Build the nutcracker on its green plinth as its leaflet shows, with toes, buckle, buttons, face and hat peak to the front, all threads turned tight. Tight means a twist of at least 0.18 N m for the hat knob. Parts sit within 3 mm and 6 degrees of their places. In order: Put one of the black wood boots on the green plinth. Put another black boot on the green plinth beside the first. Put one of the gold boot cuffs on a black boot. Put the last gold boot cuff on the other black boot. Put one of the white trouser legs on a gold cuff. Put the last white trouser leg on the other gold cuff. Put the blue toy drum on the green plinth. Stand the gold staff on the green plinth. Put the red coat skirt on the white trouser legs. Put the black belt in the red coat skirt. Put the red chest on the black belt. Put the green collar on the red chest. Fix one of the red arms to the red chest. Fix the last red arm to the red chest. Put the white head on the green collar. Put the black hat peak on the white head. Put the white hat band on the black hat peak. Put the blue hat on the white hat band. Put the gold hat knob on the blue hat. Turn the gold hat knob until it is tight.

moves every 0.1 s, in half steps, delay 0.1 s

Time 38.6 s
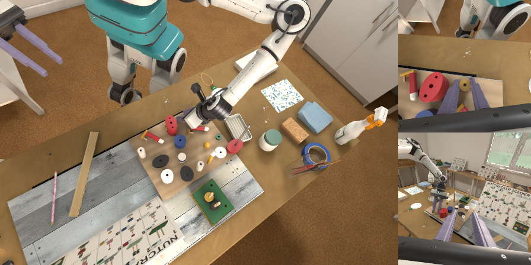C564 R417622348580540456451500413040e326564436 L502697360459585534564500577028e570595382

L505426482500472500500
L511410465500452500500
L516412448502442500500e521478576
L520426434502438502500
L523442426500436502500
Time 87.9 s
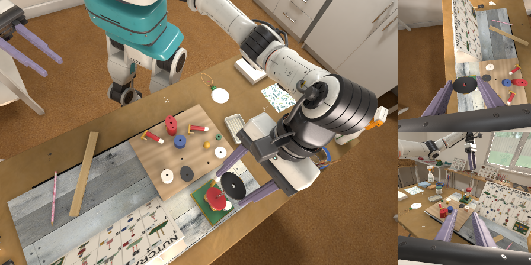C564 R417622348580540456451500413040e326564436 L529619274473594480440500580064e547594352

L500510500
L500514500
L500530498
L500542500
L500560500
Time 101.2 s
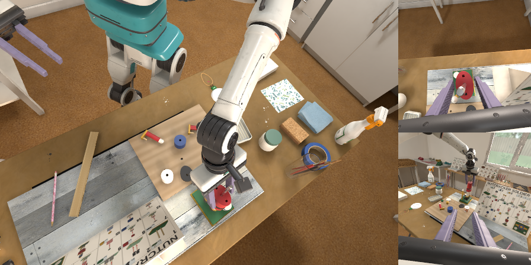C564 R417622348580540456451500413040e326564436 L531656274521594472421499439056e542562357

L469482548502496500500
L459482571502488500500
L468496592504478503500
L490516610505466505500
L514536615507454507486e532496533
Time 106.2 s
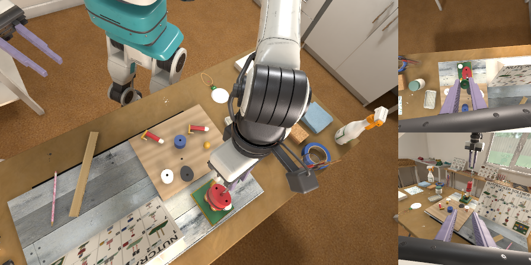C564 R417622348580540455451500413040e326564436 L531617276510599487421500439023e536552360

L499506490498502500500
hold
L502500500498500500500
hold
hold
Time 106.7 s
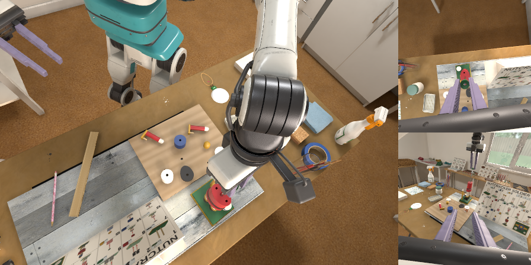C564 R417622348580540456451500413040e326564436 L531619274510598486420500441023e535553358

L502502500502500500500
L502506500504500503500
L500508500
L500506500
L500506500
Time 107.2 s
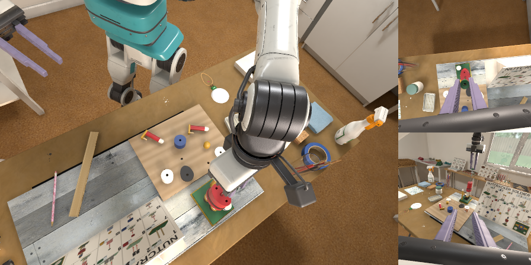C564 R417622348580540456451500413040e326564436 L531620274509599487420500441023e534554357

L502508500
L502510500
L500514500
L500528500
L500546500
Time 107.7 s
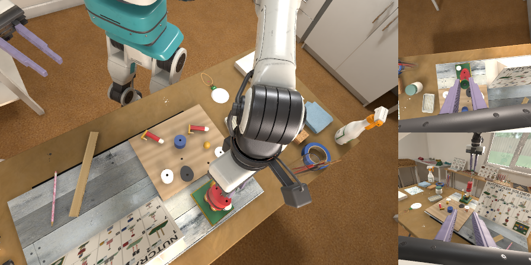C564 R417622348580540456451500413040e326564436 L531623274509599487420500441023e535555357

L500570500
L500586500
L500584500
L500570500
L500550500
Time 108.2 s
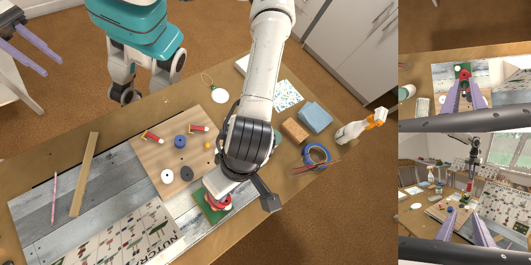C564 R417622348580540456451500413040e326564436 L531643274509599488420500441023e537560355

L500532500
L500516500
hold
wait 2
L500502500500500500510
L500502500500500500508
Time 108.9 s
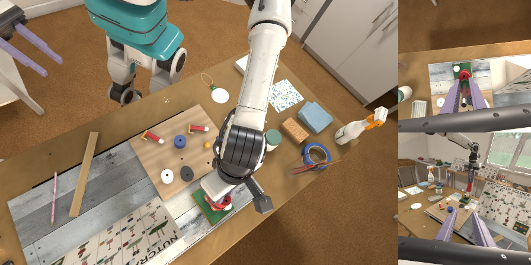C564 R417622349580540456451500413040e326564436 L531648274509599487420500441023e538562354

hold
hold
L493496509
L480488527
L460488555504496503500
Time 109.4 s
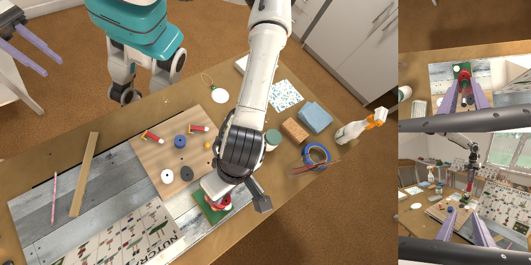C564 R417622348580540456451500413040e326564436 L530649275509599487420500441031e538562355

L438498580507490505500
L424516594511484508500e514480526
L419532599514482512500e512490518
L419548597516480514505e507496507
L420558595518478515500e502502498
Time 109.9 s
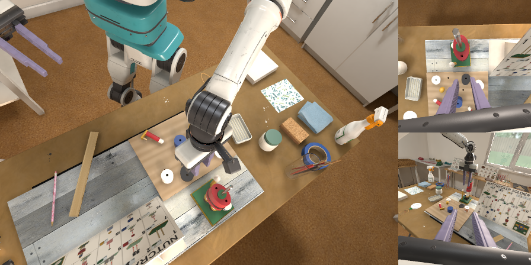C564 R417622348580540456451500413040e326564436 L513651296504600494426499433031e542555362

L420564593518476517500
L423570588516476518500
L425574584514478518500
L425580582514480518500
L433580571510482516500
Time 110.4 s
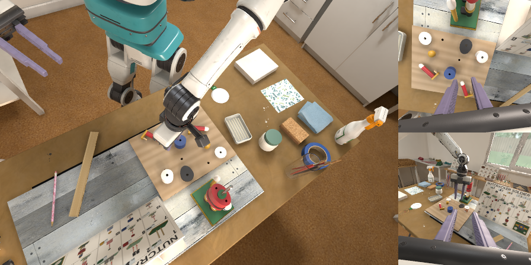C564 R417622348580540456451500413040e326564436 L492668320489599508442500419036e541557359

L445576557508486513500
L460562541505490511500
L472548524503494507500
L484530510501496504500
L495514503
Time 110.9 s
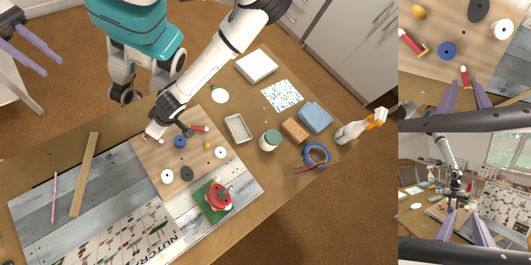C564 R417622348580540456451500413040e326564436 L479686334478597512452500412036e535564351

hold
hold
hold
L494522501
L489544505
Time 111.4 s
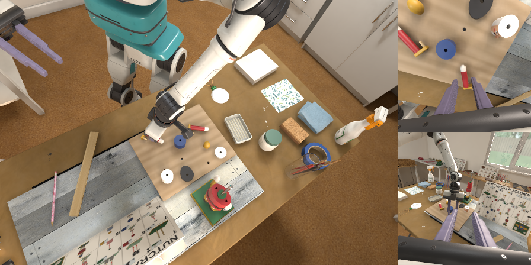C564 R417622348580540456451500413040e326564436 L478688335477597512453500412036e535565351

L491548505
L491536505500500502464
L495520503
hold
hold
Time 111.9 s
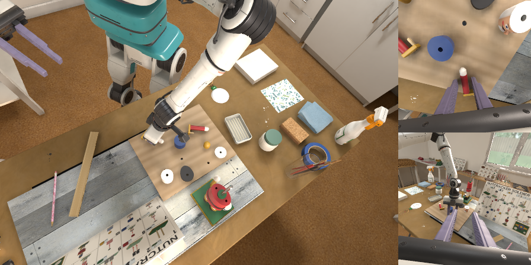C564 R417622348580540456451500413040e326564436 L476698336477596512453500412036e529571346

hold
hold
R500500500500498502500 L500496500500502500500
R502502498495490507500 L500478500498506500500e511488510
R505502495490480513500 L498456500494512501500e518472519
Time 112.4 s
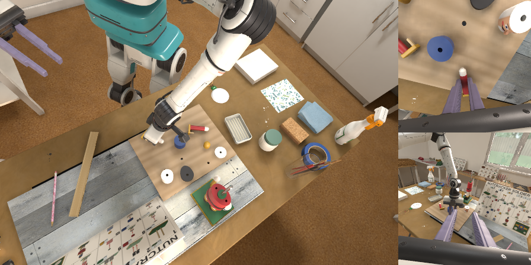C564 R417622348580540456452500412040e326563436 L476698336477596512452500412016e529570346

R507504491485468520500 L492436501490528503500e522462527
R507504491478458527500 L487426504483546504500e528460532
R507504491474452529500 L481426505481554507500e535468535
R507502493470450528500 L475432506482558512500
R507504493466450523500 L473440508484560514500
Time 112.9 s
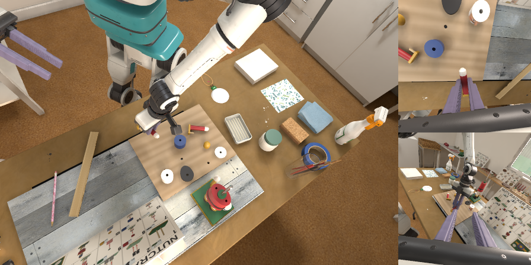C564 R418622346582551475484478404040e333560426 L473681336476597507428487432016e536561354

R507502491463450519500 L471446508484558516500
R505504491461450517500 L469448508485558518500
R505504491462452513500 L469450508487560520500
R507504491466458509500 L468454510489560521500
R507504491471464506500 L466456509491558521500
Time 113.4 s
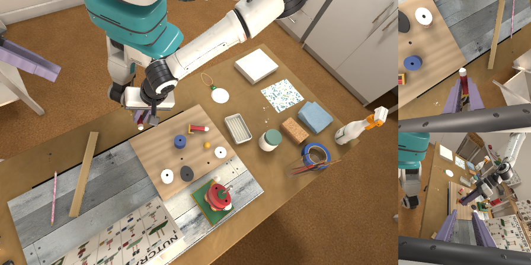C564 R420623344580560494534448422040e340563416 L465666338466594509407468483016e547565360

R505502493477474503500 L464456511495558523500
R503504494486482500500 L464456511499560524500
L464456511501560524500
R500500500498498500500 L462456511501560524500
L460456512504558525500
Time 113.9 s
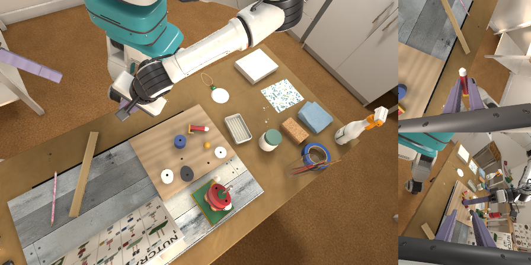C564 R421624343579562501551437442040e343568411 L456653341456586527421449535016e547570357

L458454514507558523500e435488460
R500500498 L453454515509558522500e417476460
L451452515509556520500e411484461
L454456514512550518500
L458460512510542514500
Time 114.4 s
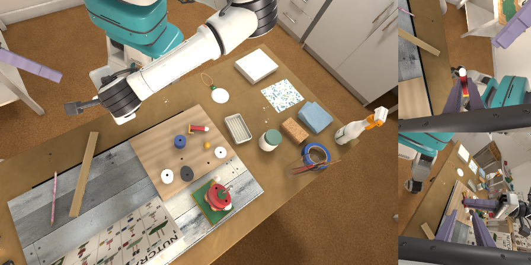C564 R421624343578562501551436442040e343567411 L444641345462574555461433564016e529568347

L466468511509530509500
L475476508505520507500
L487488504504510503500
L496496501
L500500500500500500500
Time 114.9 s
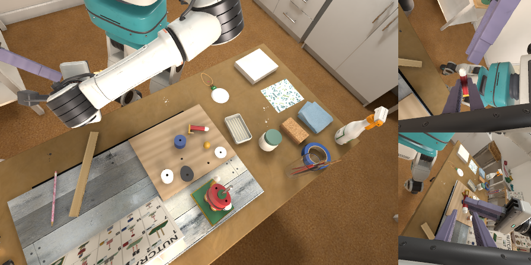C564 R421624343578562501551436442040e343567411 L436633347473567569484426566016e514569342

hold
R502502500
R512510500
R526520500
R536528501502500500500e516502484
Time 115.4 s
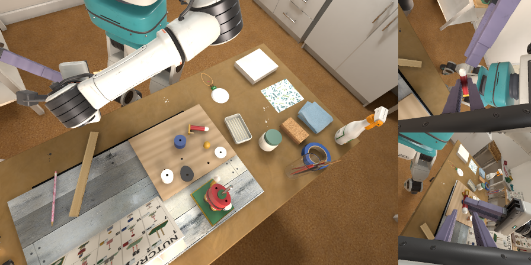C564 R423626343579562501551436442040e343568411 L436633347473567569484426566016e514569342

R538530501
R532526501
R522518499500500500460
R510508499
hold
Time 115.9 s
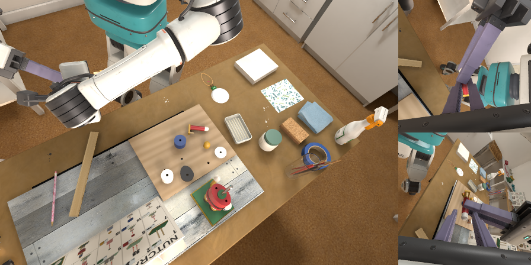C564 R431632343578562501551437442040e347569407 L436633347473567569484426566016e514568342

R500500500
hold
hold
L500500500500500500519
hold
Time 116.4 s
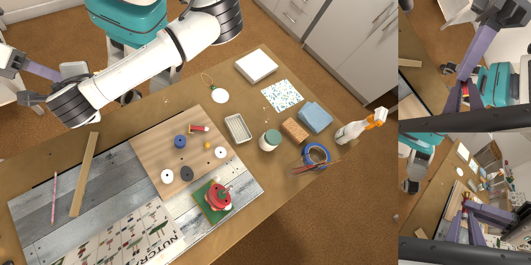C564 R432632343578562501551437442016e347569407 L436633347473567569484426566016e514568342

hold
hold
L500498498
L506484485
L513468466500500502500
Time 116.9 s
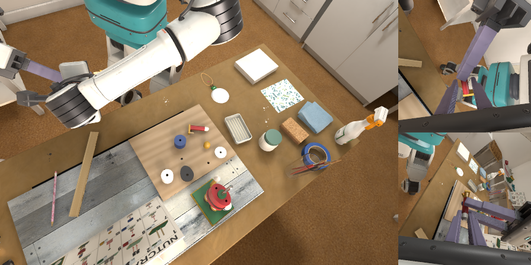C564 R432632343578562501551437442016e347569407 L436633347473567569484426566035e514568342

L522446445498496512500
R502500500502502500500 L532432432497492524500
R508498503510508503500 L546432432492486539500
R516496504520514503500 L557444444488482553505e604506535
R523496507534522503500 L571464470487480559500e624510552
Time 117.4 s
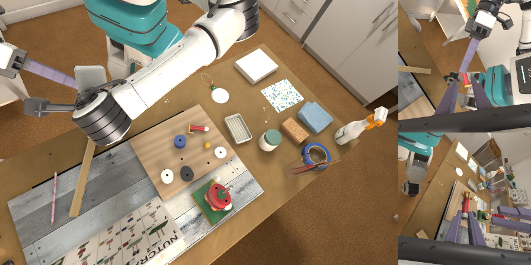C564 R432632343578563501549440436016e347568407 L445617331453562563496427569035e523568344

R527496508546530503500 L578482493486480557500
R525494508550534501500 L577504515484480556500
R523494507553536498500 L572520531482482554500
R521494507551536493500 L561530541483484546500
R521494507552536489500 L546532543485488536500
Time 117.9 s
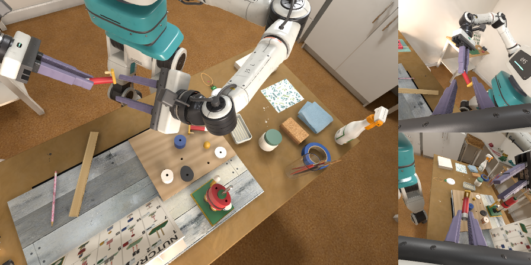C564 R439630345579561506525476406016e354564404 L465616333417535543517443580040e559583364

R521494507553536483500 L527528538490492525500
R523494505551536481500 L510522528494494515500
R523494505548536479500 L502512514497498508500
R523494507544536476500e479516507 L501504506
R523494507540532475500
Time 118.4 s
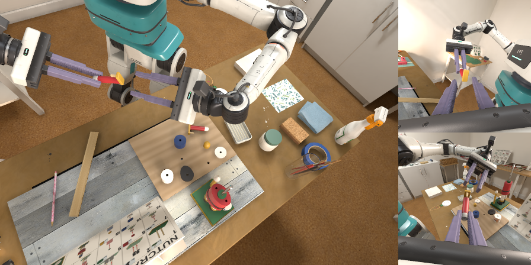C564 R446629347589545503492522403016e352567404 L470622341409522535521453586040e570600381

R521496505533526479500
R520496505523518483500
R514496504514512488500
R508498503507506493500
hold
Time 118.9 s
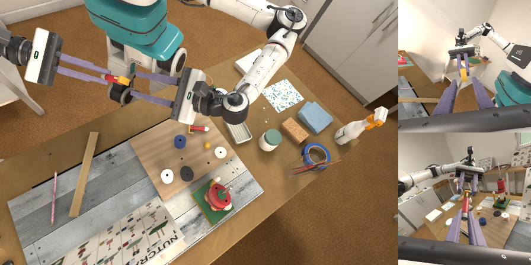C564 R451628348595530494480547414016e347572406 L470622341409523535521453586040e570600381

hold
hold
L487504506
L472508512
L460512514500498498500
L455512518
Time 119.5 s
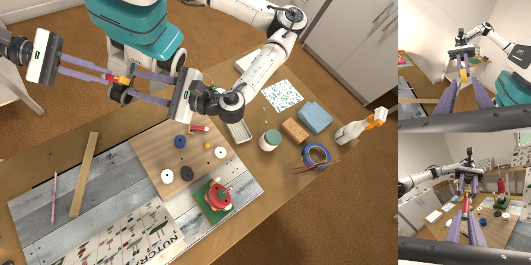C564 R451628348595530494480547414016e346573406 L467623342409523535522453585040e569599380

L463510515
L476508511500500500460
L487504504
hold
hold
